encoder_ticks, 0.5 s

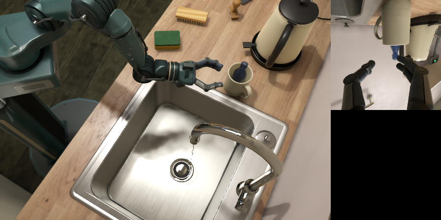R joints -24 66 51 107 -32 -62 -78, 647 -211 1037, 96 -24 -14, 24 97 0, 44, tips 0 -30 123, 10 29 124, -10 29 124. Torso joints 727. Camera 393 -616 1790, 9 40 -91, 98 -22 0
1777,2795,2628,3261,1689,1338,1159,44,0,-30,123,10,29,124,-10,29,124,727

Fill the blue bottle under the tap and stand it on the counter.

1767,2739,2650,3203,1727,1378,1161,45,0,-30,123,10,29,123,-10,28,124,727
